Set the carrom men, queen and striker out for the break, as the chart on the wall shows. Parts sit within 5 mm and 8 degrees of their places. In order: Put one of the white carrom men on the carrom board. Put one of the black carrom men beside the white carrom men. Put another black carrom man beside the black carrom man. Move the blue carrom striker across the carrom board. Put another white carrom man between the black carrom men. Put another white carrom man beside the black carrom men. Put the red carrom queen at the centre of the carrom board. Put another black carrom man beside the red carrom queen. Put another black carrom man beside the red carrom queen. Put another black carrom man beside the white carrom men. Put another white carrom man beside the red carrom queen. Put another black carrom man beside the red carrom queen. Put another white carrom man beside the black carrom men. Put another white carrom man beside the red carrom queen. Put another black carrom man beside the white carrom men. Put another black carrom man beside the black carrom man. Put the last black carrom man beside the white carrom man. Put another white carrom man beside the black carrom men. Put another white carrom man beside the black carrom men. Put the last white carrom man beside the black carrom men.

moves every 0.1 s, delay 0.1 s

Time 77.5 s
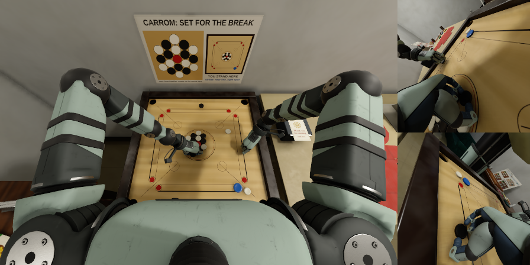C562 R561671319500600500430500429020t513517591i514562591m506537562r492534555e583559308 L494671312500600500400500500015t514480590i514442591m506462554r492465548e435562312 E500562

R500502499
hold
hold
Rt501502500i500499501 Lt499498500r500499500
R500503500t501505500i500496501 Lt500499500i500501500
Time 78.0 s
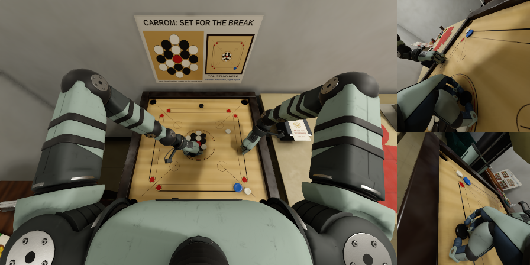C562 R561671320499600501430500429020t513517590i514562591m506537562r492534555e583560309 L494671312500600500400500500015t514480590i514442591m506462554r492465548e435562313 E500562

Rt500501500 Lt500501500i500499500r500501500
R500502499t500499500i500496501 Lr500501500
R500498499t500499500i500500501 Lt500501500i500499500
R500493499t500503500i500499500m500500499r500500499 L499500499t500501500i500499500
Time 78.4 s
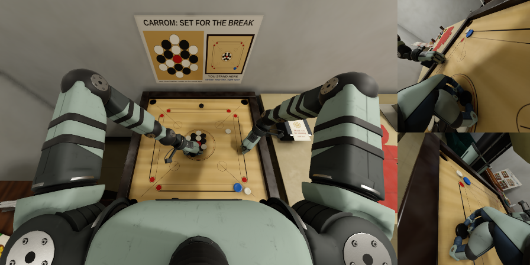C562 R561671320499600501430500429017t514517590i514558591m506537562r492534555e583560309 L494671312500600500400500500017t514481591i514441591m506462554r492466548e436562313 E500562

R496489499500501500500t500505499i500498499m500500497r500500497 L498499493t500503500i500497500
R492486498t500505499i500496499 L496498487
R487486498500502500500i501496499m500500497 L493498485
R483488498500502500500m500500497r500500498 L490499485m500501503r500500503
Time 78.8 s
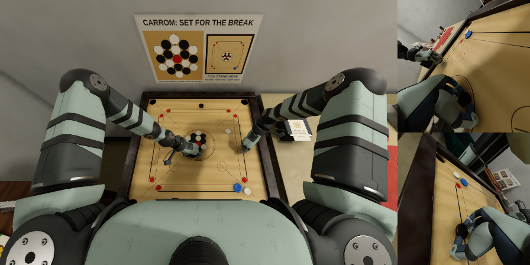C562 R559667319500600500429500430015t514520590i514558591m506537560r492534553e583555307 L492671308500600500400500500021t514483590i514438591m506462554r492466548e434561312 E500562

R481493497500502500500i501496499r500500498 L487500490m500501506r500501505
R480497497500503500500m500500497r500500498 L487500496m500501506
R479499497500503500500r500500498 L492500503m500500505r500500504
R480500497500503500500 L497500507r500500503
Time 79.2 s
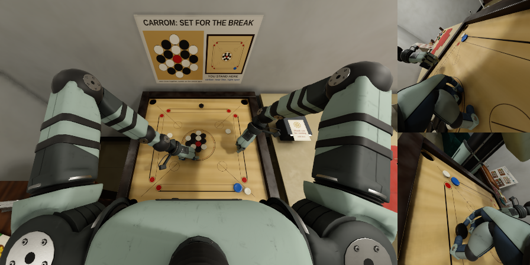C562 R551664319500600500426500433015t514520590i515558591m506537556r492534550e581553308 L488671305500600500400500500021t514484590i514438591m506463560r492467553e431561311 E500562

R480500497500503500500m500501498r500501499 L499499508m500500502
R480500497500503500500 L500499506
R479499497 L500496503
R479499497500502501500r500501499 L500493500
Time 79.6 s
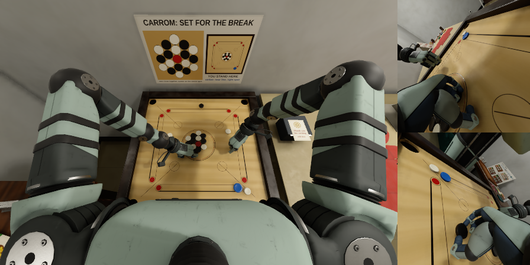C562 R542664317500600500423500436015t514520590i515558592m506538554r492535549e578554309 L487671309500600500400500500021t514484590i514438591m506463562r492466555e431560311 E500562

R479499497500503501500 L502489506501497500500
R480500497501503500500 L504488515501493500500
R480500497501503500500 L505489524500489500500
R480500497500503500500e496505502 L506491532500486500500
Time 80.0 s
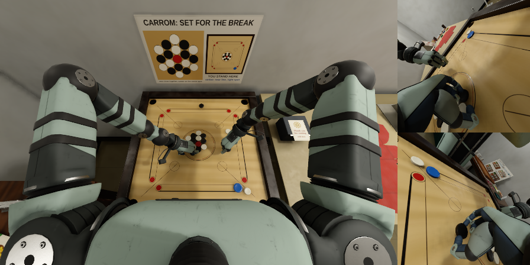C562 R533664317499600501421500439015t514520590i515558592m506538554r492535548e575554310 L488666314500600501400500493021t514484590i514438591m506463562r492466555e431556311 E500562

R479499497500503500500 L508495538500484500500
R479499497500503500500 L509498541500483500500
R479499497500503500500 L510499542500482500500
R480500497500503500500 L510500542500482500500e509511504
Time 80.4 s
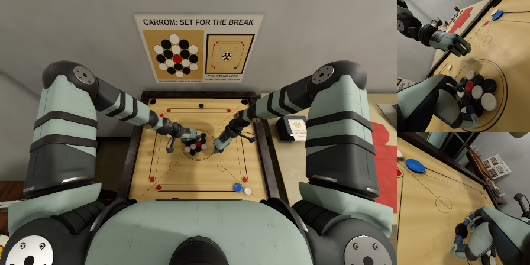C562 R524664315499600500418500443015t514520590i515558592m506538554r492535548e572555311 L492664331500600500405500469021t514484590i514438591m506463562r492466555e434557311 E500562

R480499497 L509500542501482500500
R480499498500502500500 L509499541501482500500
R479500497500503501500 L509499542501482500500
R480500497501503501500 L510499541501482500500
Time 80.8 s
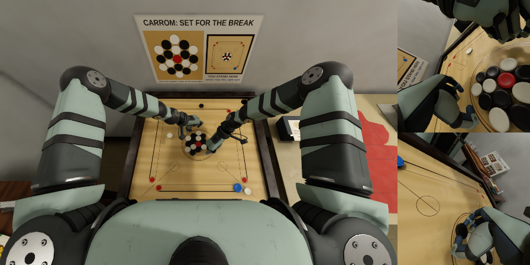C562 R515664314499600500416499446015t514520590i515558592m506538554r492535548e568557312 L496664350500600500417500444021t514484590i514438591m506463562r492466555e439562313 E500562

R482502497501503500500 L509499542501482500500
R484505498500502500500 L509499542500482500500
R488507498500502500500 L509499542500482500500
R492508498 L510499541501483500500
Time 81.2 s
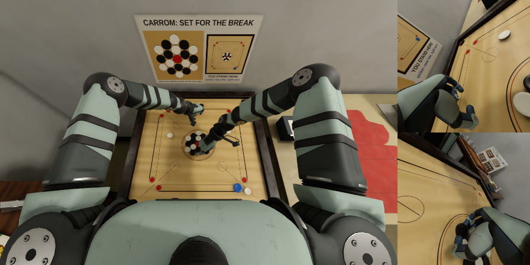C562 R507666314499600500414499449015t514520590i515558592m506538554r492535548e564560314 L500664369500600500436500423021t514484590i514438591m506463562r492466555e449568314 E500562

R496505498 L509502537501485500500
L507505532501486500500
L505507523501489500500
L503506515501493500500
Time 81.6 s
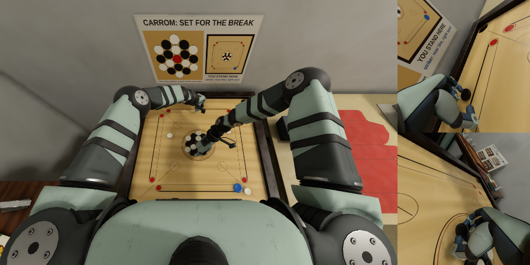C562 R506668313499600500414499450015t514520590i515558592m506538554r492535548e563561314 L503666384500600500455500411021t514484590i514438591m506463562r492466555e461580312 E500562

L501503507
Rt501503499 L500500501501499500500
hold
hold
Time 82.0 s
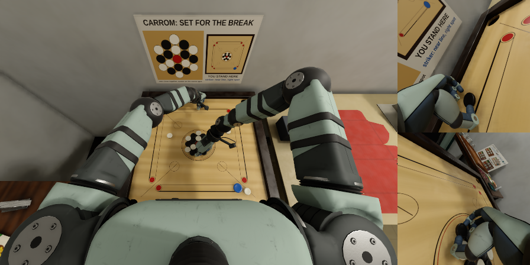C562 R506668313499600500414499450015t514520590i515558592m506538554r492535548e563561314 L504668387500600500459500409021t514484590i514438591m506463562r492466555e464583311 E500562

L499499499
hold
R500502500 L499500498
R501506500 L498502497
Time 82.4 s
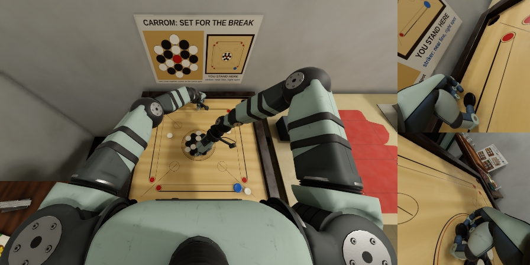C562 R506668313499600500414499450015t515520590i515558592m506538554r492535548e563562314 L504668388500600501459500409021t514484590i514438591m506463562r492466555e464584311 E500562

R500508500 L498506497501500501500
R499506501 L499508498
R498503502 L500507498
R499501501
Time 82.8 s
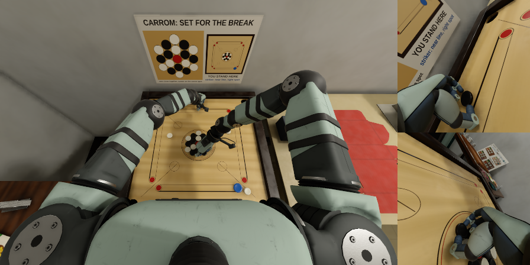C562 R506671314499600500414499450015t515520590i515558591m506538554r492535548e562564314 L504671388499600501459501409021t514484590i514438591m506463562r492466555e465587310 E500562

Lt499500500i499500501
hold
hold
R500500499499500499500t500502500i500498500 L499502497499500499500t500497501i500502501
Rt499500500i500499500 Lt501495501i501504501
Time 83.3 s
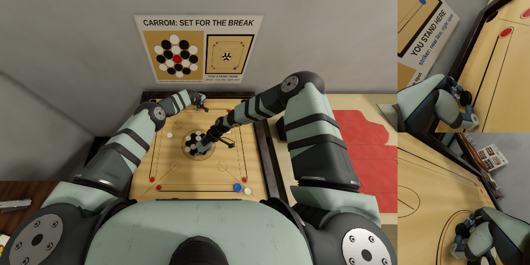C562 R506671315499600500414499450015t515520590i515558591m506538554r492535548e562564314 L504671388499600502459501409020t513484590i514438591m506463562r492466555e465587310 E500562

Rt500499500i500501500
Lt501497500i501505500
Rt500499500i500501500 L499499497t500500499i500501500
Rt500498500i500501500 L499494496t500498499i500503499m500500498r500500498
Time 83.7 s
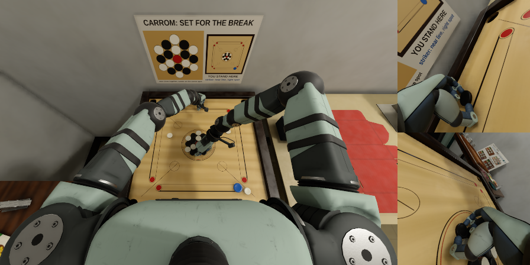C562 R506671315500600499414499450017t514519591i515559591m506538554r492535548e562564314 L504671388500600501459501409015t514480591i515442591m506463562r492466555e465587310 E500562

R500497499t500497500i500503500 L500489491500498500500m500500497
R501493498t500496500 L501486484500497500500t500496499i500504498r500500497
R505489493t500498500m500500501r500500501 L503486476500496500500m500500497e486475506
R512487487t499500500i499501500m500499504r500499504 L504487469500494500500i501505499m500500497r500500498
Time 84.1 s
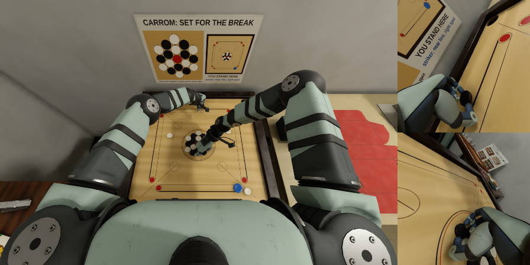C562 R506669314500600499414499450021t514516590i515562591m506538554r492535548e563561313 L504667383500600501461501408015t514480590i514442591m506463559r492466553e459576312 E500562

R520487480m500499506r500498505e520487495 L505491464500493500500r500500498
R526489474m500499506r500499505 L506496462500493500500m500500497r500500498
R531494470m500500504r500499504 L507500461500492500500
R533497468 L506501460499492500500r500499498
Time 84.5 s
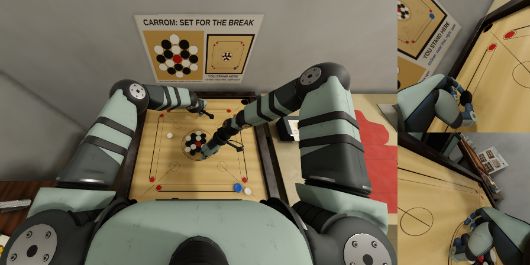C562 R516664305500600500414500450021t514516591i514562591m506536560r492534553e573555311 L507664368500600501471501404015t514480590i514442592m506463556r492466551e457569313 E500562

R533499467m500500501 L506500460499492500500
R533499466m500500501 L506500461500492500500
R534499466 L506500461500493500500e508504500
R534500467 L506500461500492501500m500499499r500499499
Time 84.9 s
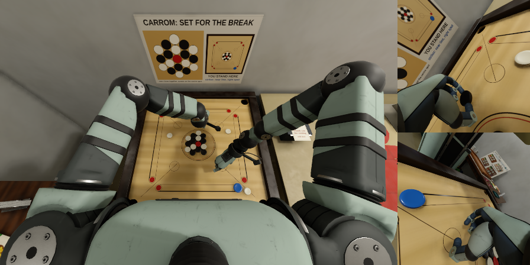C562 R531664291500600500414500450020t513516590i514562591m506536562r492533555e584553307 L510664351500600501483501401015t514480590i514442592m506463555r492465549e459568313 E500562

R533500467 L506500461500492501500
R533499467 L506500461500493500500
R530502470e526503484 L504503465500493500500
R525505474 L504506470500494500500
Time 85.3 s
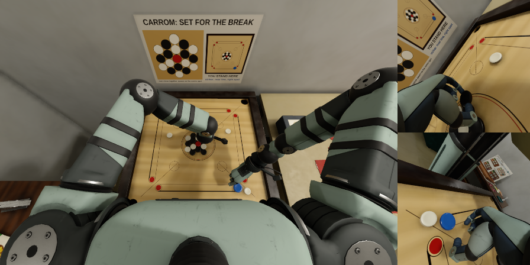C562 R546664278500600500414500450021t513516590i514562591m506537562r492533555e596553300 L512664335500600501494501400015t514480590i514442592m506462554r492465548e466570312 E500562

R518507480 L503508477499495500500
R512507487 L501508484
R506505494 L500505492500498500500
hold
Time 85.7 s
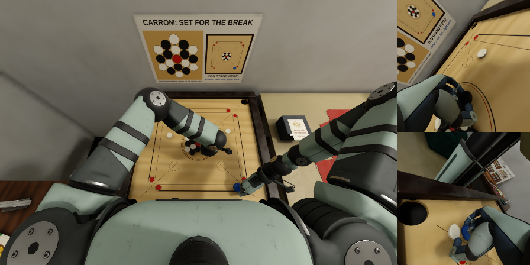C562 R554667271500600500414500450021t513516590i514562591m506537562r492533555e600556297 L514668326499600501500501400015t514480590i514442592m506462554r492465548e471574310 E500562

hold
R499499499 L499499499
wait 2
L499499499
L498499499
hold
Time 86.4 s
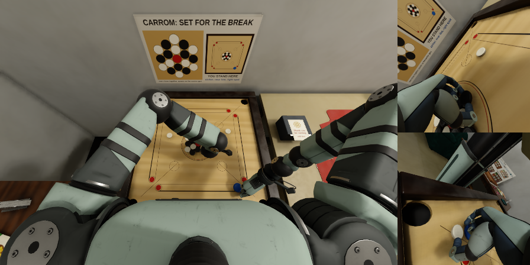C562 R554667270500600500414500450021t513516590i514562591m506537562r492533555e600556297 L514668326499600501501501400015t514480590i514442592m506462554r492465548e471574310 E500562

hold
hold
R499503498501500500500 L499503499
R500506498 L498507499
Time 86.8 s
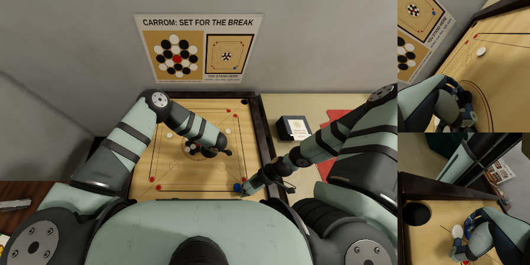C562 R554668270500600500414500450021t513516590i514562591m506537562r492533555e600557297 L513668326499600501501501400015t514480590i514442592m506462554r492465548e471575310 E500562

R500509499 L497507499
R499509499 L497505499
R499505499
hold
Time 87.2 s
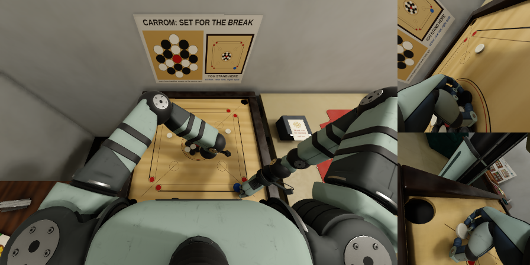C562 R554671270500600501414500450020t513517590i514562591m506537562r492533555e600560298 L513671326499600501501501400015t514480590i515442591m506462554r492465548e471576310 E500562

R500501499i500501501 L498500498499500500500
hold
hold
Rt501502500i500499501 Lt500498500i500503499
R500502499t501505500i500496501 L500500499t500499500i500501500
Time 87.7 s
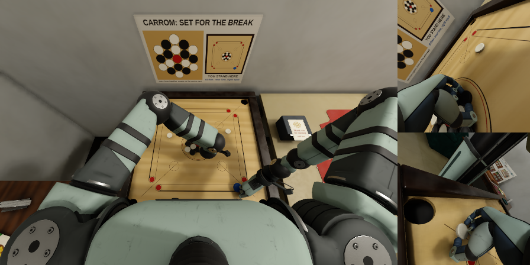C562 R554671270500600501414500450020t513517590i514562591m506537562r492533555e600560298 L513671326499600500501500400015t514480590i515442591m506462554r492465548e471576310 E500562

Lt500501500i500499500
R501501500i500496501
R501497500t500499500i500500501 Lt500501500i500499500
R499493501t500502499i500498499m500500498r500501498 Lt500502500i500499500
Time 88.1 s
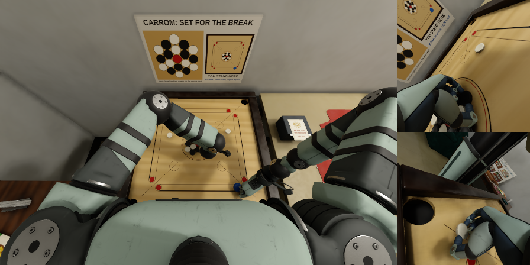C562 R554671270500600501414500450015t514520590i514559591m506537562r492533555e600559298 L513671326499600500501500400017t514481591i514441591m506462554r492465548e471576310 E500562

R492489504500502500500i501497499m500500497r500500497 L499497499t500503500i500497500
R485487509500504500500t500504499i501496499 L498493500t500503500
R476487515500506500500m500500497r500500498 L491489501500501500500m500500501r500500501
R469488520500508500500i500496499m500500497r500500498 L482487503500503500500m500501504r500501504
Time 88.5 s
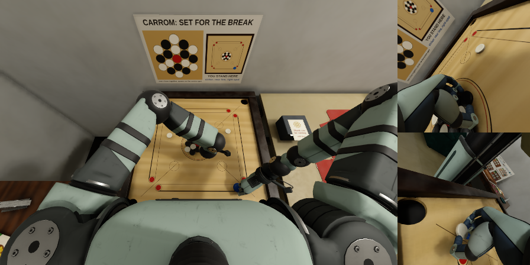C562 R549667273500600500412500453015t514520590i515558591m506537559r492533553e598555299 L512669326499600500501500400021t514484591i514438591m506462554r492465548e469574311 E500562

R464493524500510500500t500504500i500496499r500500498 L473488505500504500500i499500500m500500505r500501505e470487508
R461498526500511500500m500500497r500500498 L466489508501505500500t500499500m500500505r500501505e462487508
R460500527500511500500t500504499r500501498 L460493509501506500500m500500505r500501504
R460499526500511500500 L457497509500506500500
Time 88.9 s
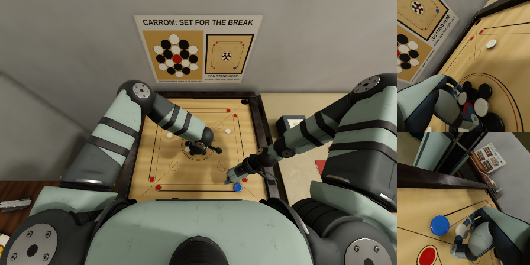C562 R534664284500600500406500467015t514520591i514558591m506537556r492534550e589556305 L500664329499600501494501400021t514484591i514438591m506463559r492466553e454567314 E500562

R460499527501511500500 L455499509500506500500
R460500527501511500500 L455499509500506500500
R460500527501511500500m500501499r500501499 L455499509500507500500
R462500525500510501500 L456500509500507500500
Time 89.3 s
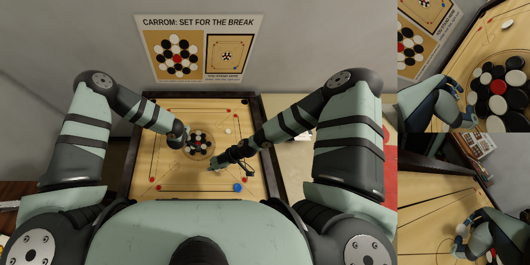C562 R516664296500600500401500483015t514520590i514558591m506537555r492535549e577558310 L481664333499600501485501401020t514483591i514438591m506463562r492466555e432561312 E500562

R466502523500509501500e479509508 L461502508500506500500e455496486
R471505520501508500500e480510507 L467505507500505500500
R478507515501507500500e485513505 L475507505500504500500
R485508510500505500500e490512503 L484507503500503500500
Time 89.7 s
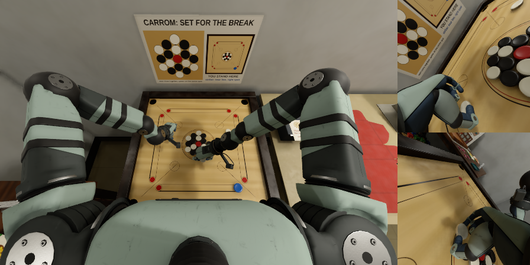C562 R502666305500600500400500496015t514520590i514558591m506538554r492536548e569563313 L465666337499600501477500403020t514483591i514438591m506463562r492466555e417561306 E500562

R493505505e493506502 L492504501
hold
R501499499501500501500
hold
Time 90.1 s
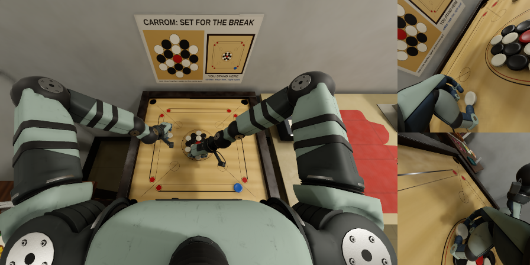C562 R499668307499600500400499499015t514520590i514558591m506538554r492536548e568564314 L461668337499600500475500403020t514483591i514438591m506463562r492466555e415561305 E500562

hold
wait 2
R501499499 L501500499
L502500499
hold
